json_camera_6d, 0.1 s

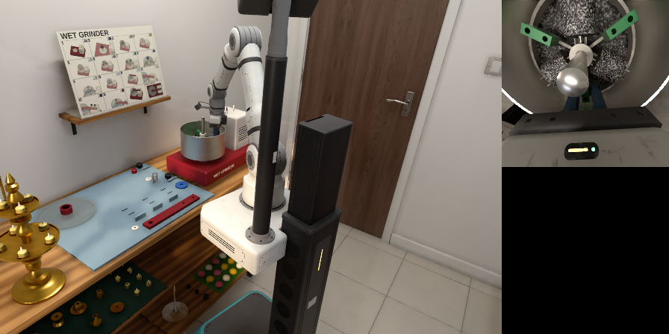R -158 -130 1662, -6 89 46, 9 -45 89, 21. Base. Camera 1611, 6 -89 -46
{"arm": {"position": [-0.158, -0.130, 1.662], "rotation": [-0.995, -0.092, 0.050, 0.086, -0.452, 0.888], "gripper": 0.021}, "base": [0.000, 0.000, 0.000]}

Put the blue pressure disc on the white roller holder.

{"arm": {"position": [-0.158, -0.141, 1.657], "rotation": [-0.995, -0.092, 0.049, 0.086, -0.452, 0.888], "gripper": 0.021}, "base": [0.000, 0.000, 0.000]}
